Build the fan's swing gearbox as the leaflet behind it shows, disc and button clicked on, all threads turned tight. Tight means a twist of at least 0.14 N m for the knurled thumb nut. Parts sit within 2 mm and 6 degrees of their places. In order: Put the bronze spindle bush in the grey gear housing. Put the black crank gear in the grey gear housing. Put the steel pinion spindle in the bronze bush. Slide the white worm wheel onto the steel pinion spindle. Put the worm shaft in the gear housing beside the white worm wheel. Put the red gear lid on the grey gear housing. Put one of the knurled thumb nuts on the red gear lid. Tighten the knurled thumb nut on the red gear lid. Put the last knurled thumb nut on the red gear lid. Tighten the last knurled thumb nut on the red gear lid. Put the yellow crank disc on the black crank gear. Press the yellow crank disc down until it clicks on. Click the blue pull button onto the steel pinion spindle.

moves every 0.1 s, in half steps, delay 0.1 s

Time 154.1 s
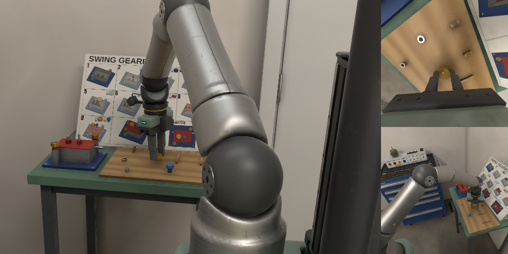C519 R479623549506600497557499582028e495517476

R471490502503538499500
R471490502502538501500
R469490501503538502500
R471490502503538502500
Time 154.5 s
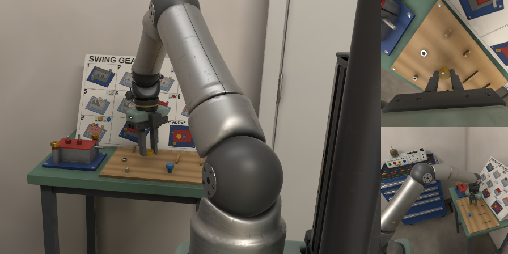C519 R472620549505600498581497559028e490517474

R469490501502538501500
R473492503502538501500
R471492502502538501500
R472490500502538501500
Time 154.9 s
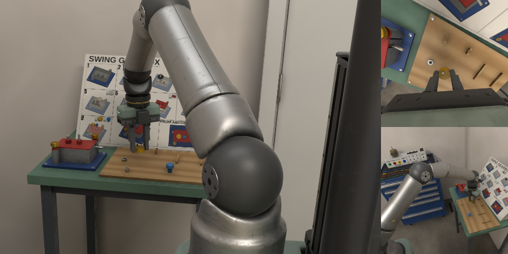C519 R466618550503600498593497537028e485518473

R469490501502536501500
R471488502502536501500
R471490502502538501500
R471490502502538501500
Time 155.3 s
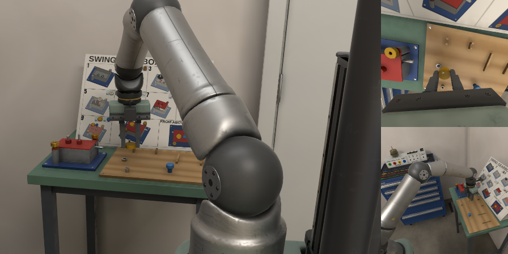C519 R459616550502600499600498509028e481519472

R471490502502538501500
R472492500501538503500
R471490502501536503500
R471490502500538500500
